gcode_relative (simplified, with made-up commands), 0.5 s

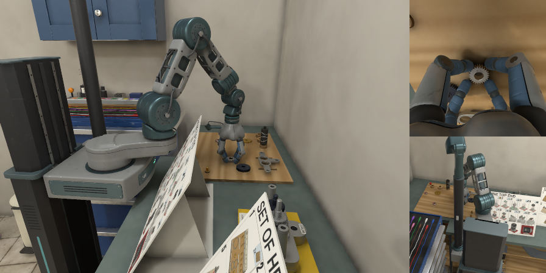R 454 261 830, 0 0 -100, 71 70 0, 37, tips 0 -24 158, 31 0 157, 0 32 157, -32 0 157. Base. Camera 447 -700 1292, -10 93 -36, 99 11 0

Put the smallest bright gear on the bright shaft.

G91 G1 X-0.2 Y-1.2 Z6.3 A0.0 B0.0 C0.0 S17.5
M100 (thumb) 0.0 4.1 -1.6
M100 (index) -5.2 0.0 -2.4
M100 (middle) 0.0 -6.1 -1.9
M100 (ring) 5.4 0.0 -1.1
